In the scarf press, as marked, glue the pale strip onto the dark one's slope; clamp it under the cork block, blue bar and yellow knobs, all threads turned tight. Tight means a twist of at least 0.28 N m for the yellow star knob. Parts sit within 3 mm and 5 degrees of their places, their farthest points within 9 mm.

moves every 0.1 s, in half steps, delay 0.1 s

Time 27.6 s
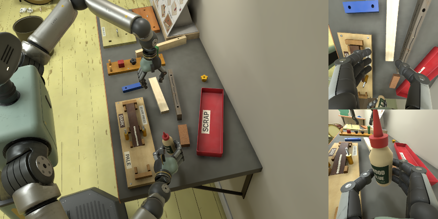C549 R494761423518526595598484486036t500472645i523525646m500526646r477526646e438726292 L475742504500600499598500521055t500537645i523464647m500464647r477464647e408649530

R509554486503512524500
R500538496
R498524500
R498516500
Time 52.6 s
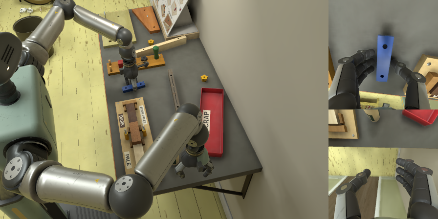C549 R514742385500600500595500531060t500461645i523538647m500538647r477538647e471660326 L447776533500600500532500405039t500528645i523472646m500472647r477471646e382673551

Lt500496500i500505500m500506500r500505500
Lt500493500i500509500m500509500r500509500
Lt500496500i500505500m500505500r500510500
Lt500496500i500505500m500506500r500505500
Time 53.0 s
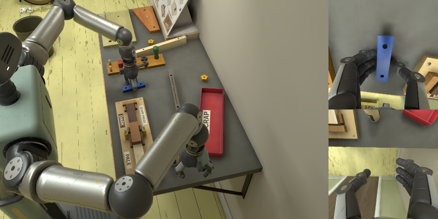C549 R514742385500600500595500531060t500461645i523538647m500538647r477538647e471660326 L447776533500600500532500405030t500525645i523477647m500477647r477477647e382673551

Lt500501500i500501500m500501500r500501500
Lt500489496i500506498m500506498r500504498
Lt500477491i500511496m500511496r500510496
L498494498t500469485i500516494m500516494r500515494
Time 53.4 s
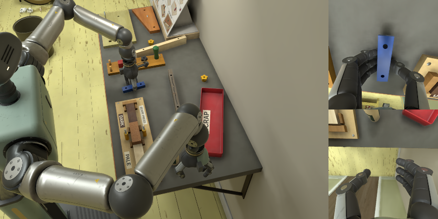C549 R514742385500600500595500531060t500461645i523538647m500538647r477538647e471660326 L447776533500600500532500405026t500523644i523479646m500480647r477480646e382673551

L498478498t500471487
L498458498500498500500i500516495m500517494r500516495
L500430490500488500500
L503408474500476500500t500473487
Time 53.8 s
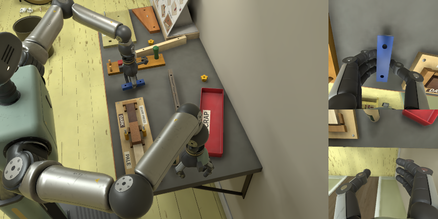C549 R514742385500600500595500531060t500461645i523538647m500538647r477538647e471660326 L447771532501600500534500406024t500521644i523480646m500480646r477480646e381672551

L504406452500452500500e511456486
L505418430500428500500t500474488m500516495r500515495e525448479
L507448420500416500500e535458477
L509476414500410500500e545464474
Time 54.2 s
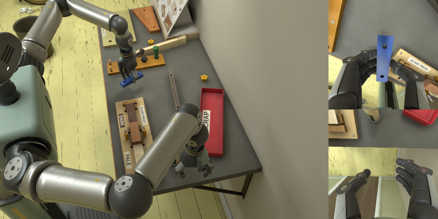C549 R514742385500600500595500531060t500461645i523538647m500538647r477538647e471660326 L448752521501600500568499427024t500521644i523480646m500480646r477480646e381663549

L507494414498408500500e549476474
L505498416498408500500t500475489i500515495m500515494r500514495e551486474
L505500416498408500500e553494474
L505498414500408500500e557492468
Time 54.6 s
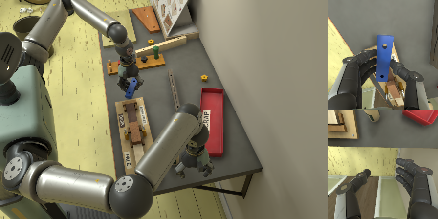C549 R514742385500600500595500531060t500461645i523538647m500538647r477538647e471660326 L450751503500600500599500486024t500521644i523480646m500480647r477480646e391658544

L507498414500408498500i500514495m500515495e556480460
L507498414500408498500e556480458
L505498416498408500500e558492456
L505498416498410500500e558502458
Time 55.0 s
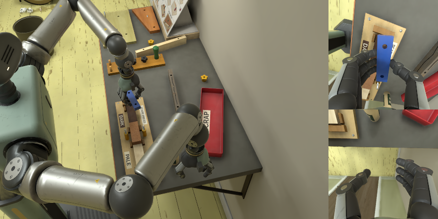C549 R514742385500600500595500531060t500461645i523538647m500538647r477538647e471660326 L452751484500600501586499551024t500521644i523480646m500480646r477480646e403654536

L505500418498410500500e558508454
L507498416498408498500e554492446
L507498416500406500500e552484438
L505496418500410500500e550494440
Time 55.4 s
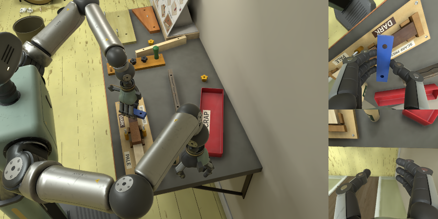C549 R514742385500600500595500531060t500461645i523538647m500538647r477538647e471660326 L454751466500600500535500594024t500521644i523480646m500480646r477480646e415653525

L505498426498420500500e542504450
L504500442498436498500e533510461
L501504468500460498500
L498506488500482500500
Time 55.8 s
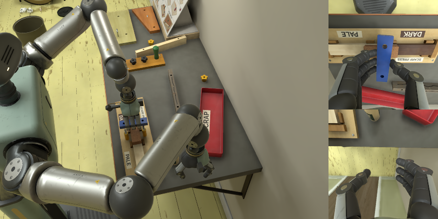C549 R514742385500600501595500531060t500461645i523538647m500538647r477538647e471660326 L455751452500600500483500599024t500521644i523480646m500480646r477480646e424653514

hold
L496500502498500500500
hold
hold
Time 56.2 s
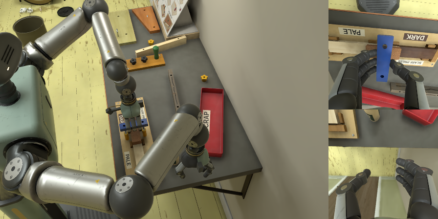C549 R514742385500600500595500531060t500461645i523538647m500538647r477538647e471660326 L455752451500600500479500598024t500521644i523480646m500480646r477480646e425654513

hold
hold
hold
L496498504
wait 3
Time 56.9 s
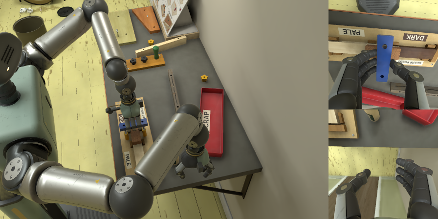C549 R514742385500600501595500531060t500461645i523538647m500538647r477538647e471660326 L455752451500600500479500598024t500521644i523480646m500480646r477480646e425654513

L498500500
L498504500
L498508500498500500500
L498510500496500498500
L498510500494500498500
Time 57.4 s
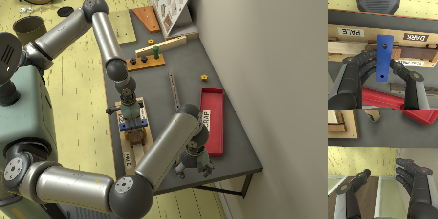C549 R514742385500600501595500531060t500461645i523538647m500538647r477538647e471660326 L455753451500600499479500598024t500521644i523480646m500480646r477480646e425655514

L498510500
L498508502
L498508500
L498510500
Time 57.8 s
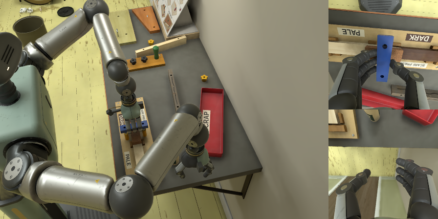C549 R514742385500600500595500531060t500461645i523538647m500538647r477538647e471660326 L455756451500600497479503598024t500521644i523480646m500480646r477480646e425657515

L498510500
L498510502
L496510502
L496510500
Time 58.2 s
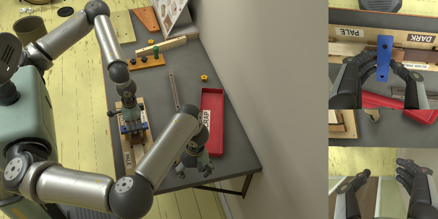C549 R514742385500600501595500531060t500461645i523538647m500538647r477538647e471660326 L455758451500600497479503598024t500521644i523480646m500480646r477480646e426659515

L496510500
L498510500
L498510502
L498508502
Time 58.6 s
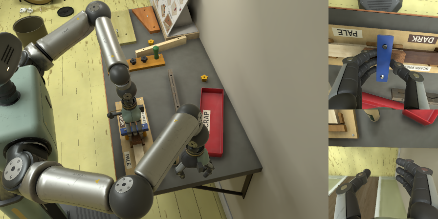C549 R514742385500600500595500531060t500461645i523538647m500538647r477538647e471660326 L455761451500600497479503598024t500521644i523480646m500480646r477480646e427660515

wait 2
Lt500484494i500510497m500510497r500510497
Lt500496499i500502499m500503499r500502499
Lt500501500i500499500m500499500r500499500
hold
Li500499500m500499500r500499500
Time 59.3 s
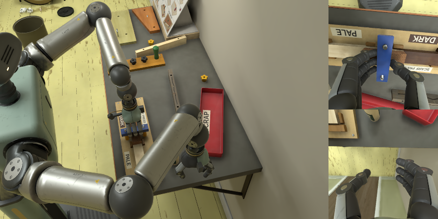C549 R514742385500600501595500531060t500461645i523538647m500538647r477538647e471660326 L455762451501600497479503598027t500523644i523478646m500479647r477479646e427661515

Lt500501500i500499500m500499500r500499500
Lt500503500i500496500m500496500r500496500
L498498500t500509500i500492500m500491500r500491500
Lt500514501i500490500m500490500r500490500
L498494500t500514501
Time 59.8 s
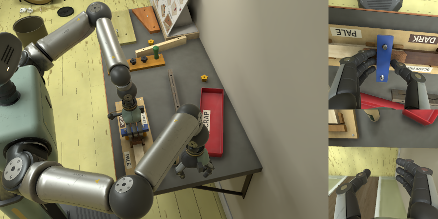C549 R514742385500600500595500531060t500461645i523538647m500538647r477538647e471660326 L455762451500600497479503598037t500528644i523473646m500473647r477473646e427661515

L496478500t500507501
L496460504t500501500
L495448516t500498500e475464513
L493444536
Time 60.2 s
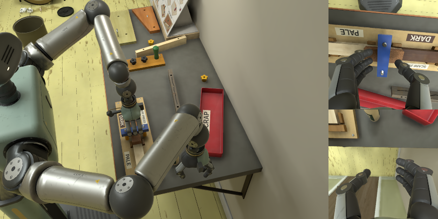C549 R514742385500600501595500531060t500461645i523538647m500538647r477538647e471660326 L455756452500600497479503598051t500537645i523467646m500467647r477467646e426658516

L487462570500498500500
L482486601500496500500
R498498504498500500500 L477500621500494502500
L477500627502494502500e419510573
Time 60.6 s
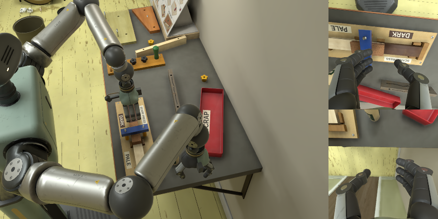C549 R514742385500600501595500531060t500461645i523538647m500538647r477538647e471660326 L453750468501600497477503597050t500535645i523467646m500467647r477467646e414654526

L477498627502494500500e418508561
R496498498 L477498623502494500500e418514557
L477500621e422520549
L479500621502496500500e426520539
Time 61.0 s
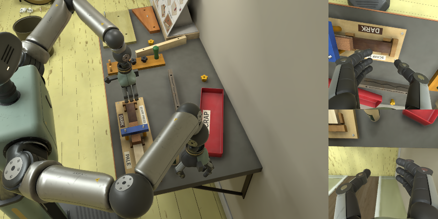C549 R514742385500600500595500531060t500461645i523538647m500538647r477538647e471660327 L448750495500600497473503596050t500535645i523467646m500467647r477467646e396657541

L479498623502494500500e429522533
L479498623502494500500e437522526
L480498621504494500500e445518520
L479500621504494502500e457518514
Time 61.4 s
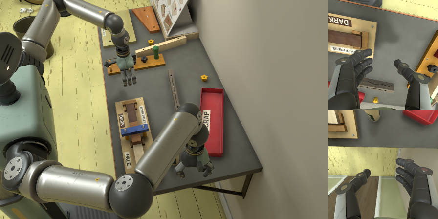C549 R514742385500600500595500531060t500461645i523538647m500538647r477538647e471660327 L444750522500600497469503595050t500535645i523467646m500467647r477467646e378662549

L479498623e464516511
L479498623502496500500e468514509
L479498621502494500500e478508505
L477498621504494500500
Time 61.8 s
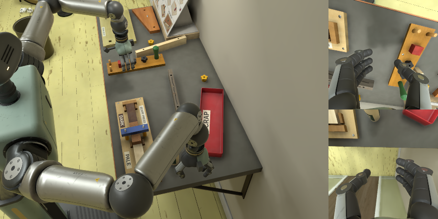C549 R514742385500600500595500531060t500461645i523538647m500538647r477538647e471660327 L440750549500600498466502594050t500535645i523467646m500467647r477467646e368666552

L479498623504494500500
L482498619
L482498619502496500500
L482498611502494500500
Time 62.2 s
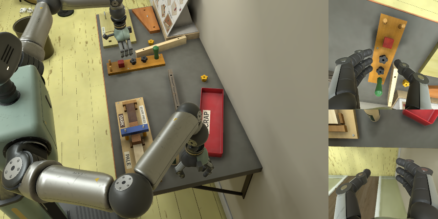C549 R514742386500600500595500531060t500461645i523538647m500538647r477538647e471660327 L436750576500600498462502593050t500535645i523467646m500467647r477467646e367667553

L487496586e540494493
L490496556504498500500e532492493
L495496524
hold
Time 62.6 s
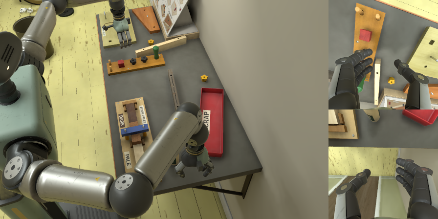C549 R514742386500600500595500531060t500461645i523538647m500538647r477538647e471660327 L433750593500600499460501592050t500535645i523467646m500467647r477467646e373667552

L500496496
hold
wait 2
L500496496
L500496492
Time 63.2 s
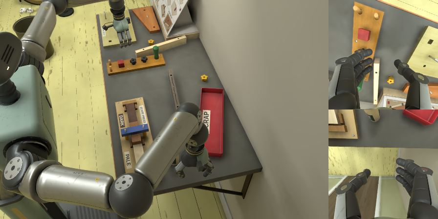C549 R514742386500600500595500531060t500461645i523538647m500538647r477538647e471660327 L433750593500600500460500592050t500535645i523467646m500467647r477467646e373667552

hold
hold
hold
B502501500
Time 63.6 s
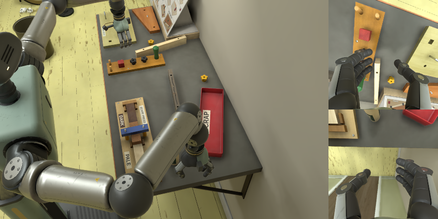C549 R514742386500600500595500531060t500461645i523538647m500538647r477538647e471660327 L433750593500600500460500592050t500535645i523467646m500467647r477467646e373667552

B509504500
B519508500
B530512500
B539516500
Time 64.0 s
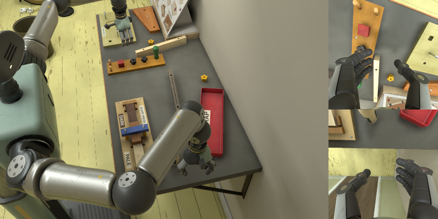C549 R517741389500600500595500531060t500461645i523538647m500538647r477538647e474660330 L437749596501600500460500592050t500535645i523467646m500467647r477467646e376667555

B546519500
B548521500
B548521500
B544519500
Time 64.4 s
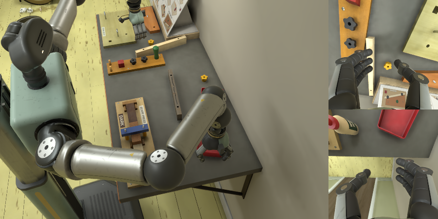C549 R535742404500600500595500531060t500461645i523538647m500538647r477538647e490660343 L454750611500600500460500592050t500535645i523467646m500467647r477467646e392667568

L494494496500500500500 B538515500
B529512500
B519508500
hold
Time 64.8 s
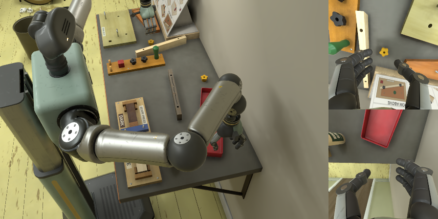C549 R547742414500600500595500531060t500461645i523538647m500538647r477538647e503660354 L467750622500600500460500592050t500535645i523467646m500467647r477467646e405667580

hold
hold
hold
hold
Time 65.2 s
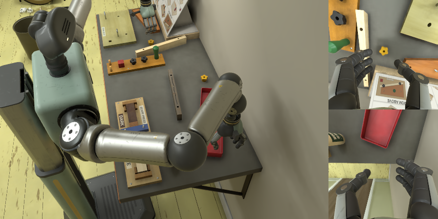C549 R546741414500600500595500531060t500461645i523538647m500538647r477538647e505660355 L466749621500600500460500592050t500535645i523467646m500467647r477467646e406667581

hold
hold
hold
hold
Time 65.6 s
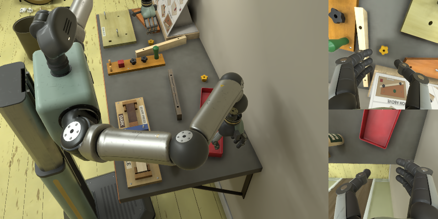C549 R548742415500600500595500531060t500461645i523538647m500538647r477538647e505660356 L467750622500600500460500592050t500535645i523467646m500467647r477467646e407667581

hold
L498512498
L498528500
L496550500500498500500
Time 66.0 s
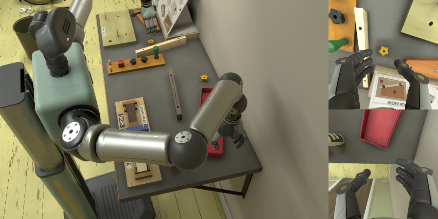C549 R547742414500600500595500531060t500461645i523538647m500538647r477538647e505660356 L467752622500600500460500592050t500535645i523467646m500467647r477467646e407667581

L496562500
L496556498
L498536498
L498516496
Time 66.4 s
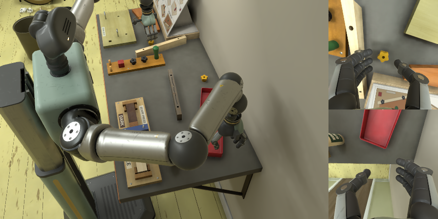C549 R547742415500600500595500531060t500461645i523538647m500538647r477538647e505660356 L467764622500600500459500591050t500535645i523467646m500467647r477467646e408672582

hold
hold
hold
hold
hold
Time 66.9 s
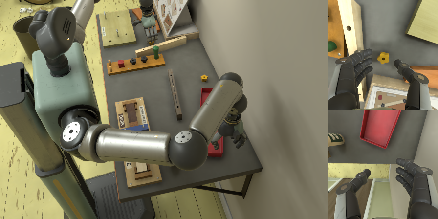C549 R547742415500600500595500531060t500461645i523538647m500538647r477538647e505660356 L467765622500600500459500591050t500535645i523467646m500467647r477467646e407673582

L498496500
hold
hold
hold
L504508500502504500500t500499500m500501500
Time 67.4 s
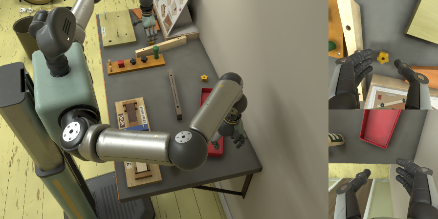C549 R547742415500600500595500531060t500461645i523538647m500538647r477538647e505660356 L467765623500600500459500591050t500535645i523467646m500467647r477467646e408673582

L510520502502508500500t500494499i500502500m500503499r500502500
L508528502t500499500i500501500m500502500r500501500
L504532500t500496500i500502500m500502500r500502500
L500532498500500500500t500500501m500500501r500501500
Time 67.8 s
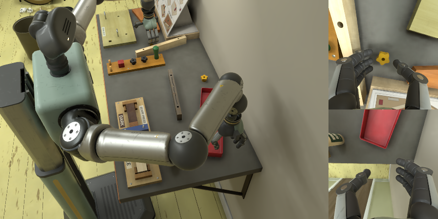C549 R547742415500600500595500531060t500461645i523538647m500538647r477538647e505660356 L468770623500600500462500593046t500533645i523468646m500469646r477468646e410675582

L498526498e510524500
L498514498t500501500e508522500
L496504498m500500499
hold
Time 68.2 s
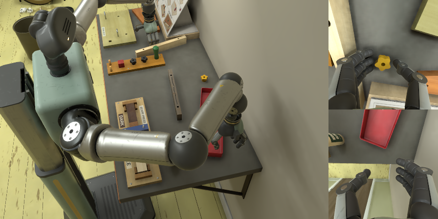C549 R547742415500600500595500531060t500461645i523538647m500538647r477538647e505660356 L468775624500600500462500593046t500532645i523469646m500469647r477469646e411679582

hold
Lt500498500i500501500m500502500r500501500
Lt500494500i500505500m500505500r500505500
Lt500491500i500508500m500509500r500508500
Lt500489500i500511500m500511500r500511500
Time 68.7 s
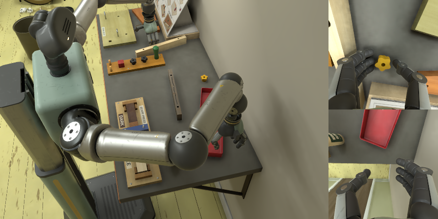C549 R547742415500600500595500531060t500461645i523538647m500538647r477538647e505660356 L468776623500600500462500593040t500530645i523471646m500472646r477471646e411679582

Lt500496499i500502500m500501500r500502500
Lt500487495i500506498m500506498r500506498
Lt500476490i500510497m500512496r500510497
Lt500472487i500514495m500518494r500514495
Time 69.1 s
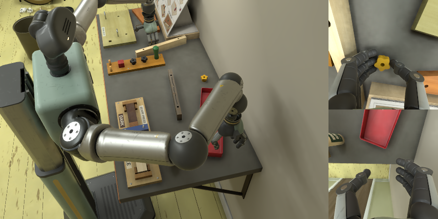C549 R547742415500600500595500531060t500461645i523538647m500538647r477538647e505660356 L468775623500600500462500593030t500522644i523479646m500475647r477479646e411679582

L498494496t500477489m500521493
L498478496t500478490i500509497m500530490r500509497
L500456496t500481492i500506499m500531490r500506499
L503428484500498500500i500505499
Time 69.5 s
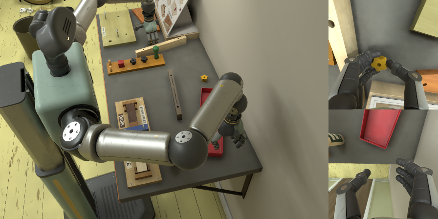C549 R547742415500600500595500531060t500461645i523538647m500538647r477538647e505660356 L468773623500600500462500593027t500516642i523488643m500471647r477487643e411678582

L507408464500496500500t500482492i500503499r500504499
L515398430500494500500t500483493i500502500m500524493r500502499
L522402403500492500500t500485494i500501500m500520494r500501499e484444491
L524424385500490500500t500487495i500499500m500522494e492444490
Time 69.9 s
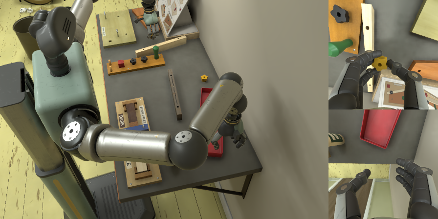C549 R547742415500600500595500531060t500461645i523538647m500538647r477538647e505660356 L471754613500600500459500591028t500517643i523488644m500471647r477488644e406672582

L523450377500488502500t500488496m500523493r500501500e498458490
L519478377500488502500t500489496i500499500m500525492r500500501e508476492
L516494379498488500500t500488496i500501500m500526492r500501500e512488494
L514500378498488500500i500500501m500525493e518490495
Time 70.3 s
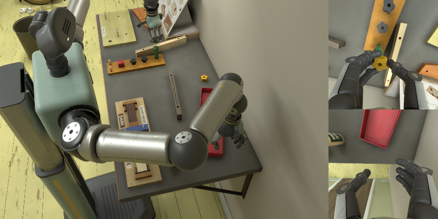C549 R547742414500600500595500531060t500461645i523538647m500538647r477538647e505660356 L476745588500600501452499588028t500518643i523488644m500472647r477487644e404663580

L513500376498488500500t500489497i500499501m500521495e526484491
L511498376498488500500i500498501m500517496r500499501e533472485
L507498374498488498500t500490497e537470481
L505498376498488498500t500492498i500497501m500516496r500498501
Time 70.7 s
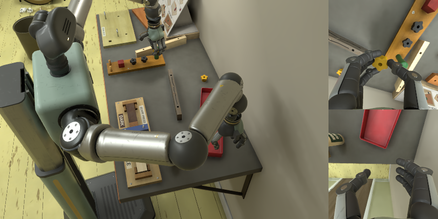C549 R547742415500600500595500531060t500461645i523538647m500538647r477538647e505660356 L478745562500600501444499583028t500518644i523488644m500472648r477487644e408659579

L501500378498490500500t500495498i500496501m500515496r500498500
L499500378498490500500t500496499i500495501m500514496r500497500
L496498380498488500500t500497499m500513497r500496501e559478470
L493498378498488500500t500497499i500497501e563476464
